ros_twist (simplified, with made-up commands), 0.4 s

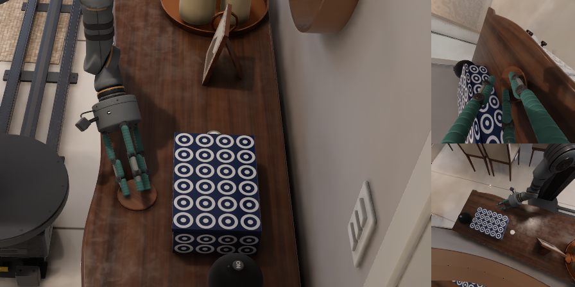R 462 -439 805, 31 -76 -57, -91 -6 -41, 40. Camera 522 -1448 2050, 7 68 -73, 100 -2 8

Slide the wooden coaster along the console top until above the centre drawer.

twist: {linear: {x: -0.005, y: 0.037, z: -0.004}, angular: {x: 0.00, y: 0.00, z: 0.00}}
gripper: {position: 0.040}
